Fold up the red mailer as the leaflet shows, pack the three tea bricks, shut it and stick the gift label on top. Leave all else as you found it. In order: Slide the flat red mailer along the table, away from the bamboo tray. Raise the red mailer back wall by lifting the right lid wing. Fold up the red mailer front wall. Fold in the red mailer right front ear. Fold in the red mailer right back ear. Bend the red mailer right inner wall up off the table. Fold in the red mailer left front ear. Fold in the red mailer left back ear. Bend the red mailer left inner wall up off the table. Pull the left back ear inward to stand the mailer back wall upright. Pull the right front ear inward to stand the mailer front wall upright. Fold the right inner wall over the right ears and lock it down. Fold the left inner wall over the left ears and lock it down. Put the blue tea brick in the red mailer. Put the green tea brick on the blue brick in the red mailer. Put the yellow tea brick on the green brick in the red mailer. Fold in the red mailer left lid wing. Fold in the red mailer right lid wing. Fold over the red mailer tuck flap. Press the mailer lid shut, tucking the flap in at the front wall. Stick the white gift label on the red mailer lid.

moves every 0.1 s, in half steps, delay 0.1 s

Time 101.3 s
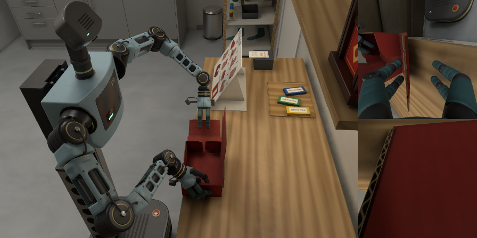C541 R508751427568572489516501599002t519482629i519501628m481502630r481483630e438694366 L512744514494576436507564576058t518537631i519463631m481463631r481537631e458665585

hold
L499482472e511494494
L499464445500502500500e520492489
L497444430e522484488
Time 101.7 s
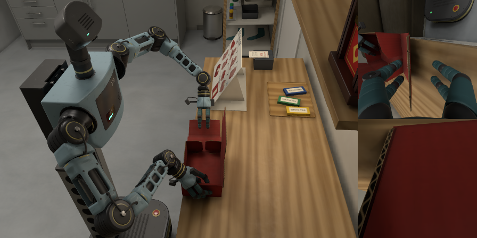C541 R508751427568572489516501599002t518482629i519501628m481502630r481483630e438694366 L512742510494576436507564576058t518537631i519463631m481463631r481537631e460664584

L493432430
L491428435
L491428433500500500500
R498500498 L490434427504500499500
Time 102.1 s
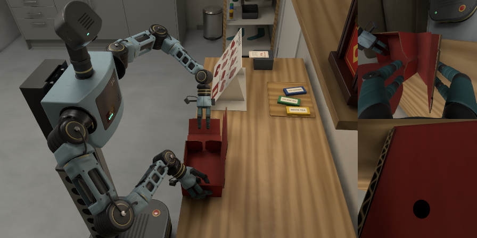C541 R508751427568572489516501599002t519482629i519501628m481502630r481483630e438694366 L511731499494577436508564576058t518537631i519463631m481463631r481537631e462661583

L489438421508500499500
L490448412514500498500
L489458407520500499500e566474445
L488474401526500498500
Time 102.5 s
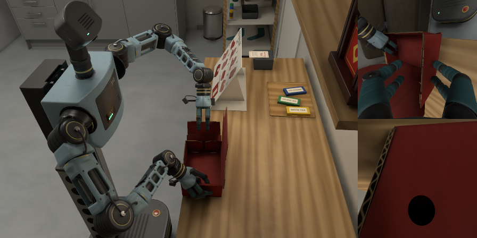C541 R508751427568572489515500599002t519482629i519501628m481502630r481483630e437694366 L510722485495581442508558581058t518537631i519463631m481463631r481537631e470658577

Rt500527486i500468472r500541471 L488492399530500497500
L488514401530500497500t501499500
L489536409528500496500
L490560427524500496500
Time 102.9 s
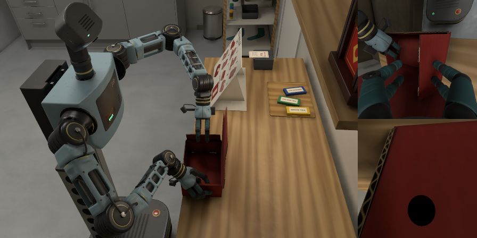C541 R508751426568572489516500599002t518482629i519501628m481502630r481483630e438695366 L508723469495590457509543590058t519537631i519463631m481463631r481538631e483654561

L492568449518500497500
L496534490502498500500t500499501r500499501
L499488533486498500500r500498501
L505458568474500500500t499500500e452494593
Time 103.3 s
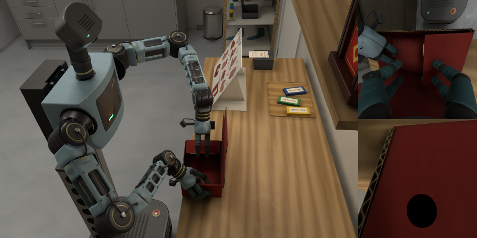C541 R508751426568572489516501599002t518482629i519501628m481502630r481483630e438695366 L508729464496592462509538592057t519536631i519463631m481463631r481536631e486657555

L506454588466500503500
L507466596464500504500r500501500
L508478600464500504500t500501500
L509492604464500504500
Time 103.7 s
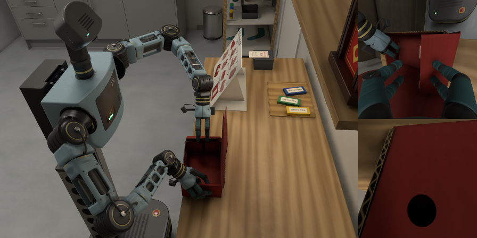C541 R508751426568572489516501599002t518482629i519501628m481502630r481483630e438694366 L509723479495583445508556583057t518537631i519463631m481463631r481536632e474657573

L509500606464500504500r500502499
L510502610468500503500
L509498608472500503500
L507494578r500499500
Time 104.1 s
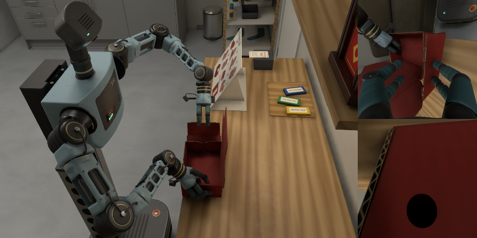C541 R508751426568572489515501599002t518482629i519501628m481502630r481483630e438694366 L511723497493571430507571571058t519537631i519463631m481463631r481538631e460660585

L503496542492500499500r500499500
hold
hold
L498498498500500500500
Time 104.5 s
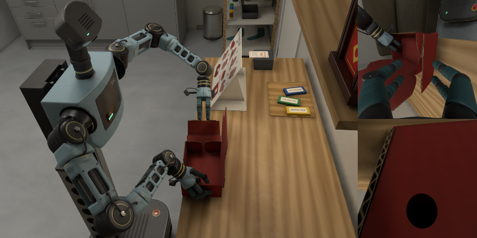C541 R508751427568572489515501599002t518482629i519501628m481502630r481483630e438694366 L511722502493568427507573568058t519537631i519463631m481463631r481537631e457660586

hold
hold
L502508536502500500500
Ri500469473m500462463r500541470 L503518570506500499500
L503532583512500500500
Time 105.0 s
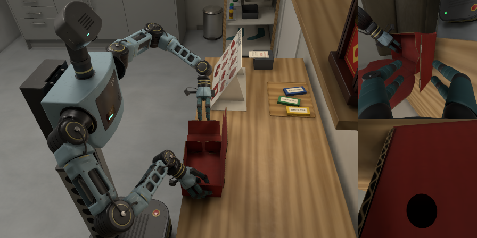C541 R508751427568572489516501599002t518482629i519501628m481502630r481483630e438694366 L512723507493569428507573568058t519537631i519463631m481463631r481537631e455660588

L503542566516500499500
L500554536522500498500
L500562510524500498500e522502488
L496552478520500497500
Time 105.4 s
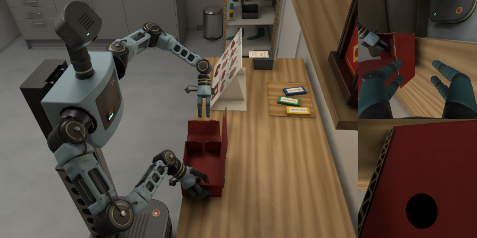C541 R508751427568572489515501599002t518482629i519501628m481502630r481483630e438694366 L512732516494576435507565576058t519537631i519463631m481463631r481537631e455661588

L495530454514498498500
L491498433
L489472419506500499500
L489462409512500498500
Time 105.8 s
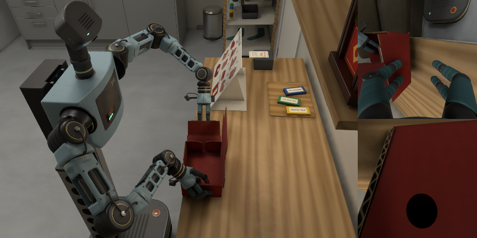C541 R508751427568572489516501599002t518482629i519501628m481502630r481483630e438694366 L512734507495580440507560580058t519537631i519463631m481463631r481537631e460661585

L488464403520500497500
L487474397530500497500
L487486397538500496500e587484423
L491502404542500495500e592480406
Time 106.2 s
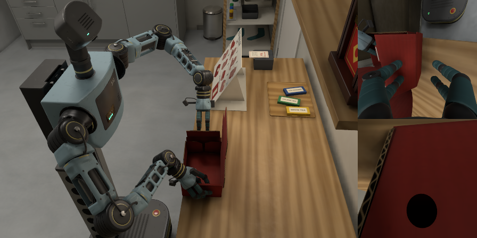C541 R508751427568572489516501599002t518482629i519501628m481502630r481483630e438694366 L510730490495588453509547588058t519537631i519463631m481464631r481537631e471659576

L492516416546498495500m500499500
L494528438546498495500
L493536457548500494500
L496538474548500494500m500498500
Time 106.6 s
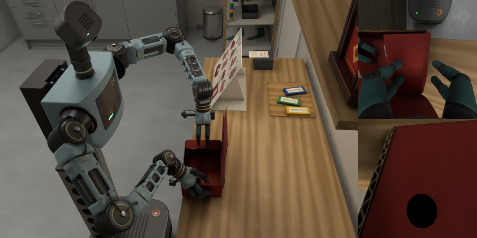C541 R508751426568572488516501599002t518482629i519501628m481502630r481483630e438694366 L509734479498598479509521597058t519537631i519463631m481464631r481537631e484657559

L495538485546500495500
L497526492532500497500m500498500
L498514498m500498500
hold
